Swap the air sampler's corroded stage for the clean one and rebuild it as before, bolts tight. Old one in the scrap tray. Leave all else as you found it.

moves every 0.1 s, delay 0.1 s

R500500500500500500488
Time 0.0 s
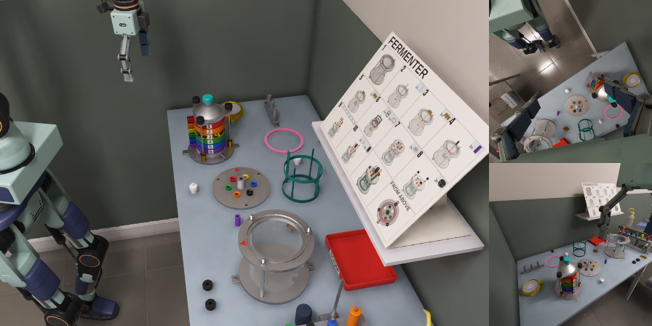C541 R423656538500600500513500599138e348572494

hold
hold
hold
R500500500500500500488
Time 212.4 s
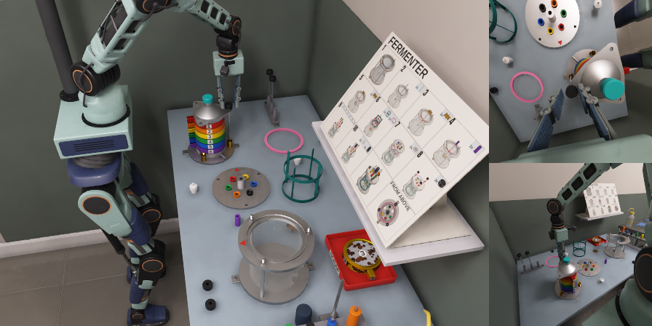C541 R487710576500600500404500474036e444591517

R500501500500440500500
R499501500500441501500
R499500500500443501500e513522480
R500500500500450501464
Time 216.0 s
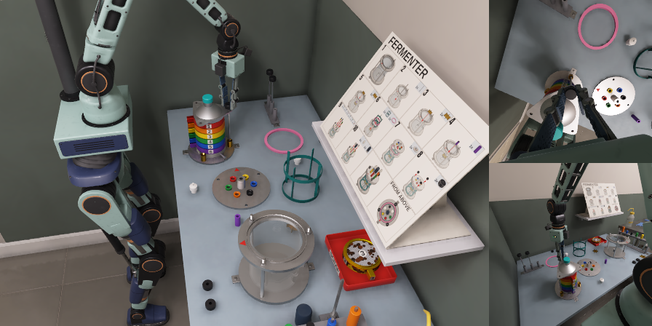C541 R486711577500600501581501442025e430580548

R501498498499493499500
R501498498499474499500
R500500499499456500500
R500501500499445501500e507502487
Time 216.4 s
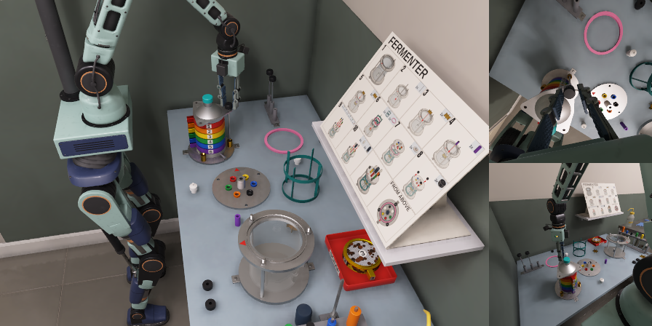C541 R487710577501600500593499464035e429580547

R500500500500441501500
R500500499500441501500
R500500500500440500500
R500500500500440500500
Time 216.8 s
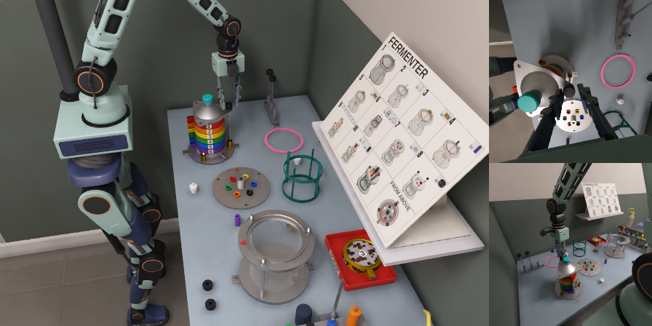C541 R487711576500600500587500549035e432581542

R500500500500441501500e507504484
R500501500500441501500
R500501500500441501500
R499500500500441501500
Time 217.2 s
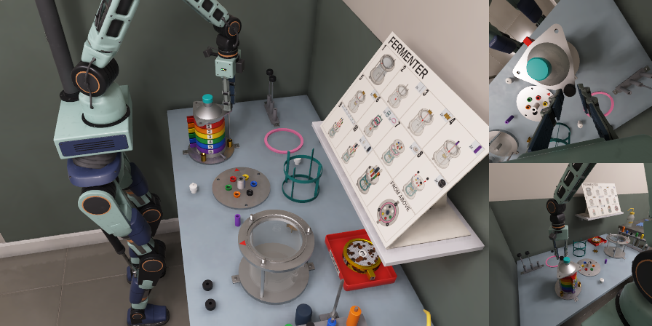C541 R487711576500600500517500599035e435583536

R500500500500441501500e509506481
R500500500500440501500
R501500500500441500500
R500501500500441500500e509510479
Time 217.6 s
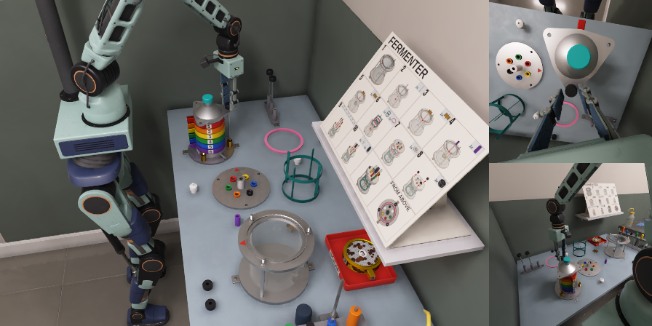C541 R487710576500600500433500575035e438585529

R499501500500441501500
R500500499500440501500
R500500500500440501500
R499501500500441501500e513517477
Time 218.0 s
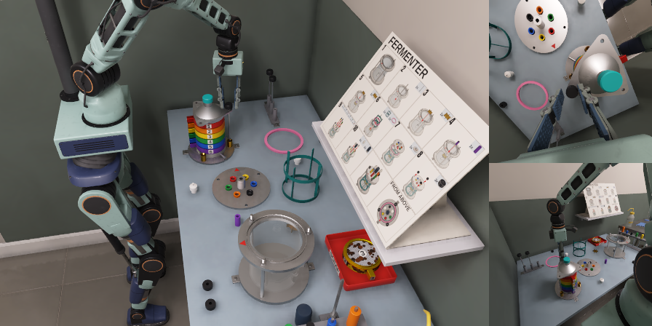C541 R487710576500600500400500495035e442590520

R500501500500441501500
R500500500501441501500
R500500501501442501500e512520479
R500501500500443500500
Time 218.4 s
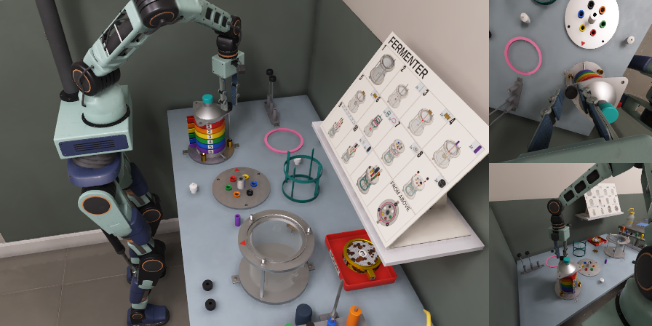C541 R487710576500600500441500419035e448597510

R500501500500449500465e510519484
R499500501500467500500
R500500500500491500500
R500500500500521500500
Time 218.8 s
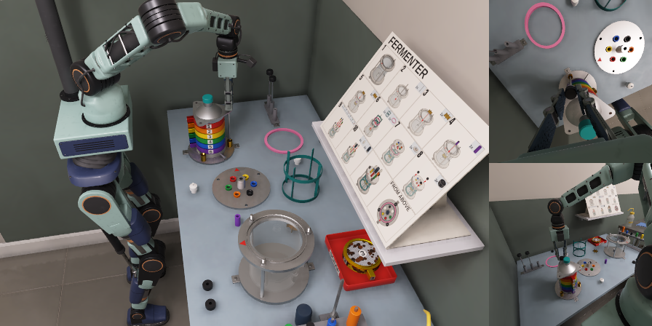C541 R487711576500600500498500400026e452605504

R500500500500545500500
R500500500500556500500e489480517
R500500500499559499500
R500500501499559499500e489481521
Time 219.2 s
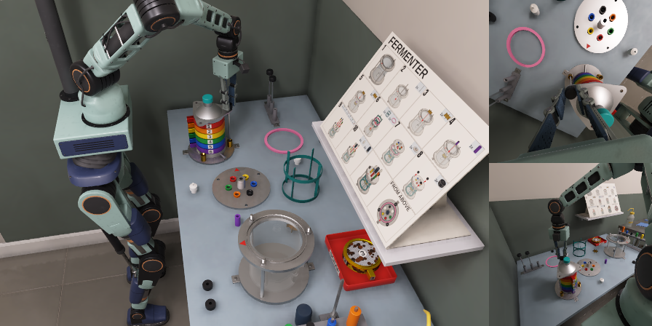C541 R487711576500600500437500422025e449599508

R501500501500559499500
R501500501500559499500
R502500502500559499500
R502499502500560499500e489487522
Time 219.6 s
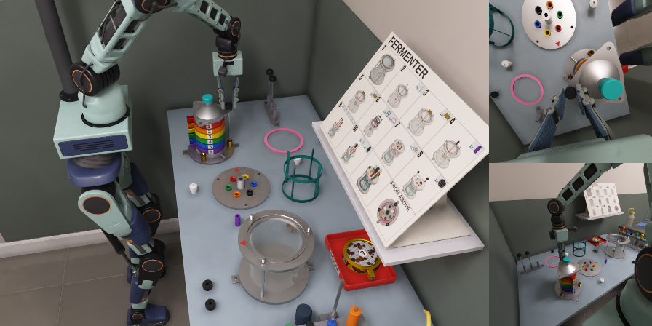C541 R486711576500600500400500500025e443591518

R503499502499559499500
R503499502499559499500
R504499501500560498500
R504499501500560498500e490491518
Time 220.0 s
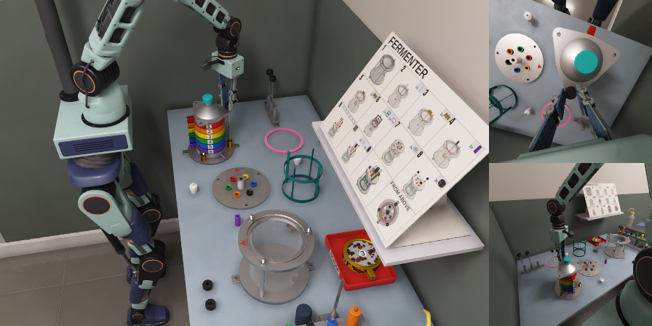C541 R486711576498600500437499578025e439586527

R505499501499560498500e492493517
R505499500499559498500e492494518
R505499500499559498500e491494518
R505499500498559498500e492495517
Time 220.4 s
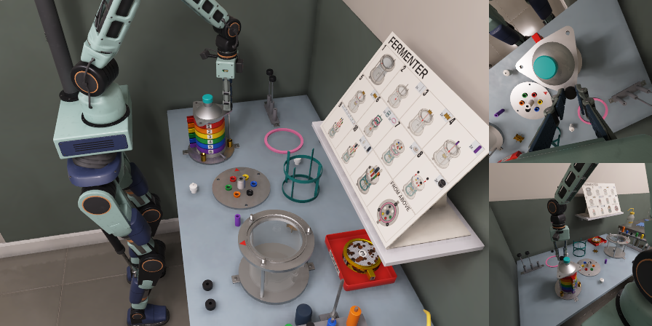C541 R486711577499600501522499598025e436583534

R505499499498559499500
R505498499498560499500
R505498498498560499500
R504498498498560499500
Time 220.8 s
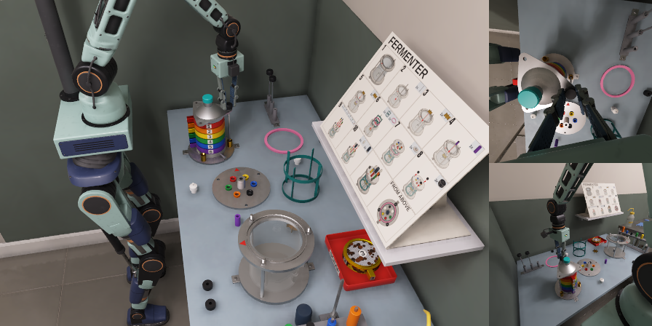C541 R486711577499600501590500545025e433581541

R504498498499560499500
R503498498499558499500
R503498498499553499500e496499508
R503498498499533499500
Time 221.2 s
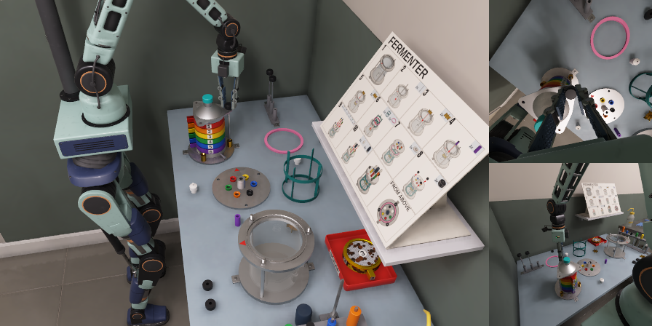C541 R486711577500600501591501460025e430580547

R502498498
R502498498
R502498498499500500500
hold
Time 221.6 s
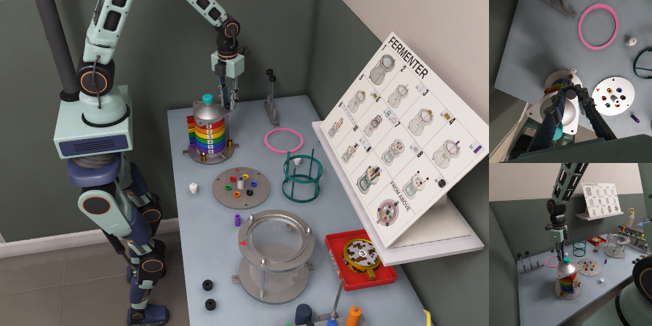C541 R486711577500600501582501442025e430580547

hold
R502498498499497499510
R502498498499493499500
R501499499499475500500
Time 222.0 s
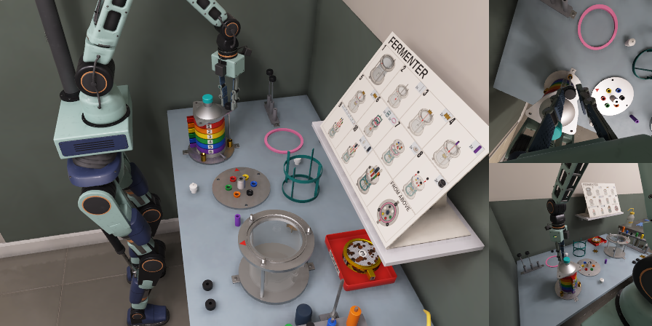C541 R487711577501600500583500444034e430580547

R499501500500456501500
R499501499500446501500
R499500499500441500500
R500500500500440500500e506502486
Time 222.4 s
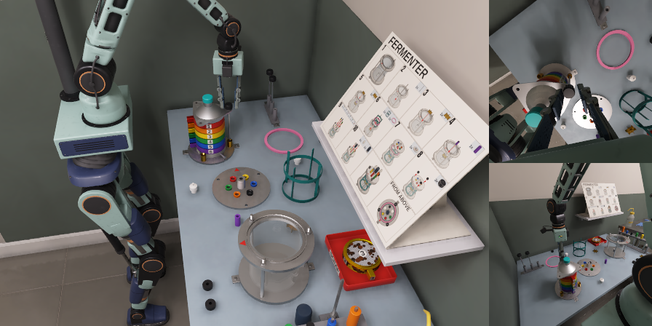C541 R487711576500600500600500506036e431581545

R500500500500441501500
R500501500500441501500
R500501500500441500500
R500500500500440500500e507504484
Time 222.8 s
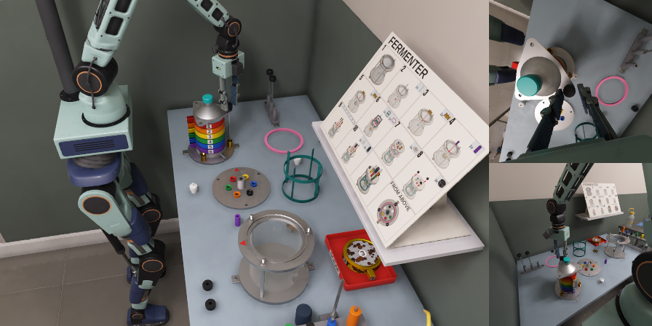C541 R487711576500600500558500582036e433582539

R500500500500440501500
R500500500500442501500
R500500500500441500500
R499500500500441500500e509508480
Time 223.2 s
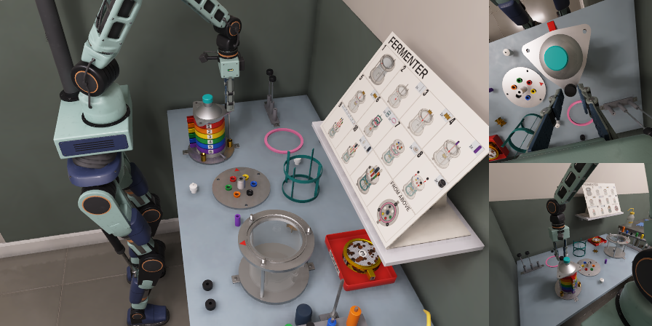C541 R487711577500600500472500596036e436584533

R500501500500441501500
R500501500500440501500
R500500500500441501500
R499500500500441501500e511514478
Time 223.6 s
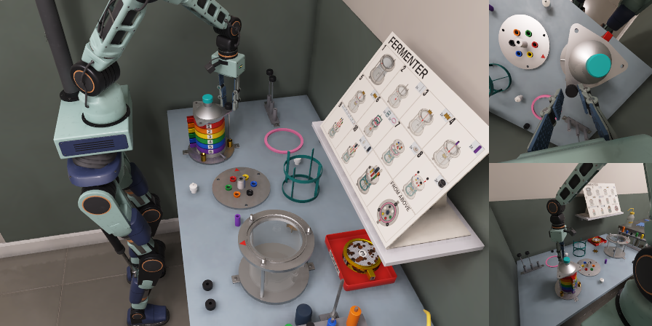C541 R487711577500600500408500538036e440587524

R500501500500441501500
R501501500500441500500
R500500500501441500500e512517477
R499500500500441501500
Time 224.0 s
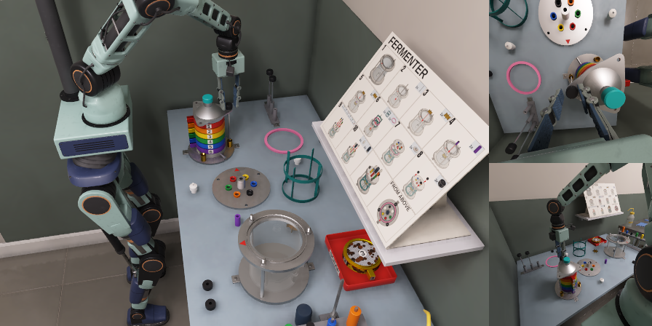C541 R487711577500600500412500452036e445593515

R500501500500441501500
R500501501500443501500e512522481
R500500500500449500464
R500500499500467500500
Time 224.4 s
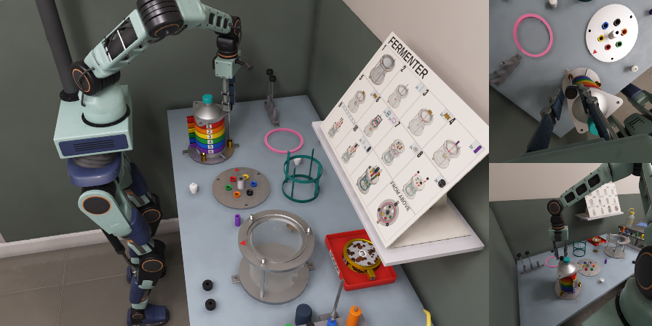C541 R487711577500600500479500402036e451602506

R500500500500490500500
R500500500500514500500
R500500500500532500500
R500500500500546500500e492485513
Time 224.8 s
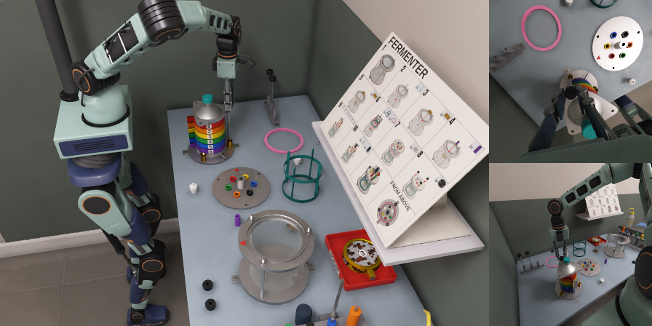C541 R487711576500600500483500402026e451604505

R500500500500555499500
R500500501500559499500
R500500501500560499500e488481520
R501500501500560499500
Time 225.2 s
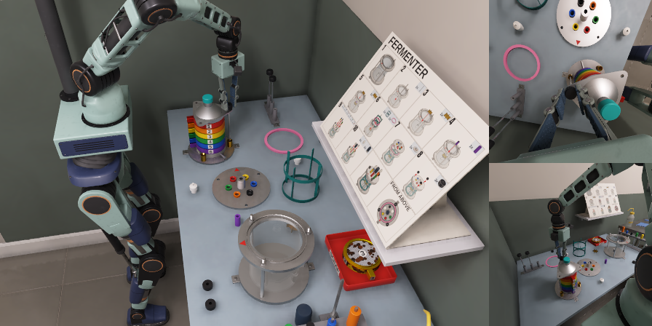C541 R487711576500600500416500446025e447596512

R501499502500559499500
R502499502499560499500
R503499502499559499500e489487522
R503499502500560498500
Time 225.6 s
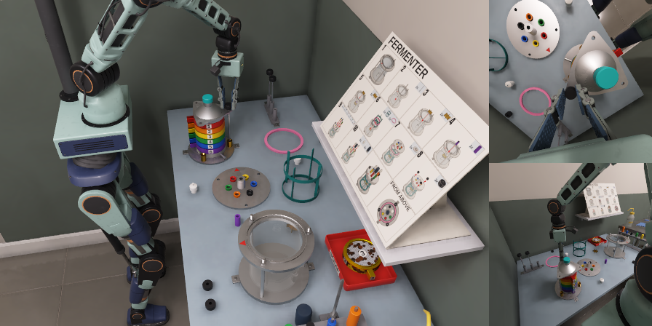C541 R486711576499600500405499531025e442589521

R504499502500559498500
R504499502499560498500
R505499501499560498500e491492518
R505499501499560498500e492493516
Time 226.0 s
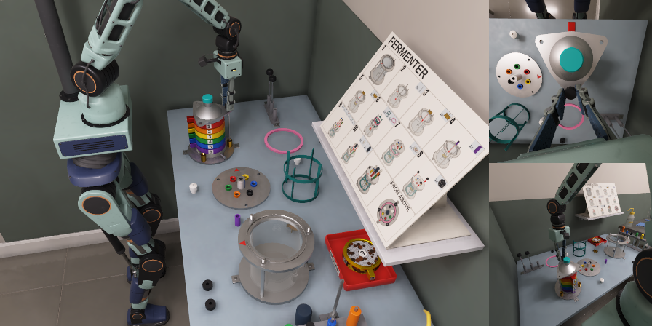C541 R486711576498600500465499594025e438585530

R505498500499560498500e491493518
R505498500499559498500e491494518
R505498499498560498500e492495517
R505498499498560498500
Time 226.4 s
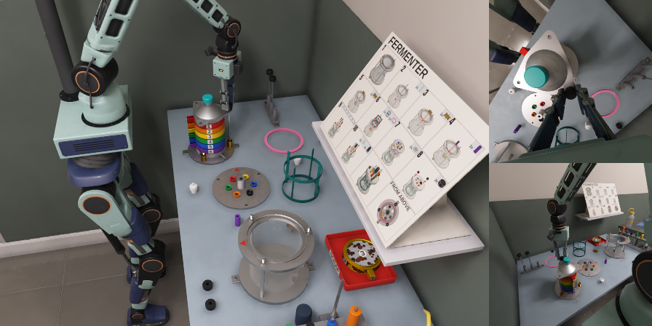C541 R486711577499600501550500586025e435582536

R505498498498560499500
R504498498499561499500
R503498499499560499500
R502498502499553499500
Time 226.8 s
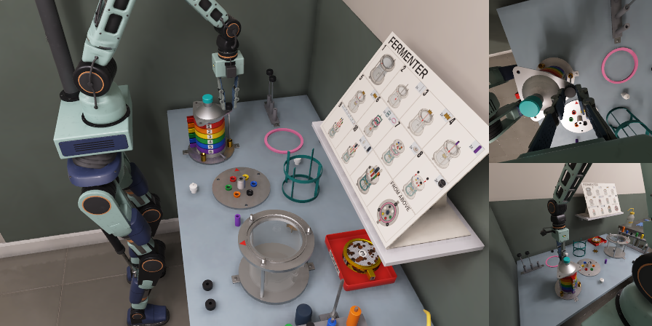C541 R486711576499600500599500516026e432581543

R503498502500543499500
R504498502500525499500
hold
R503498500500503499500
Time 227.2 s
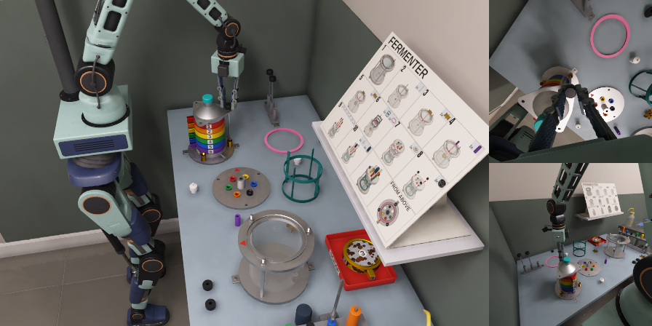C541 R486711576499600499594501467026e430581547

hold
R503498500500501499516
hold
hold
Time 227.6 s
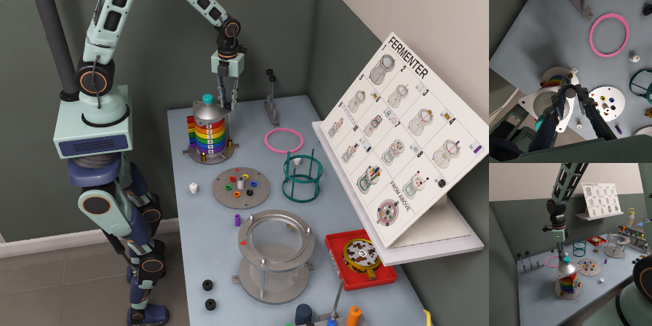C541 R486711577499600500594500465030e430580547

hold
hold
hold
hold
R500490500500499500500
